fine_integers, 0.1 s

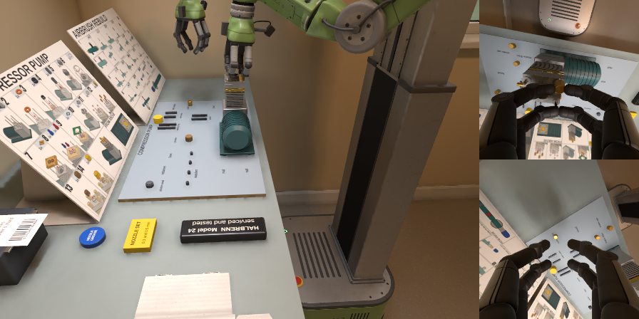R 492 -255 1010, 0 0 -100, -87 49 0, 26, tips 18 -21 147, 18 21 147, -18 21 147, -18 -21 147. L 359 -2 997, 12 2 -99, -15 99 0, 10, tips 19 14 130, 18 -13 130, -18 -6 130, -18 6 129. Base. Camera 390 846 1278, -4 -83 -55, -100 5 0
49220,-25491,100978,15809,-27136,-10,2631,1848,-2111,14687,1842,2120,14685,-1842,2122,14651,-1842,-2086,14653,35913,-166,99665,-2238,30142,174,1042,1858,1351,13027,1842,-1291,13004,-1842,-618,12955,-1842,628,12933,0,0,0

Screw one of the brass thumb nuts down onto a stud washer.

49240,-25497,100964,15809,-27136,-14,2630,1849,-2071,14620,1842,2200,14671,-1842,2153,14640,-1842,-2066,14631,35798,-1051,99520,5377,29762,-275,0,1856,1074,12923,1842,-816,12801,-1842,-341,12807,-1842,350,12790,5,-3,0
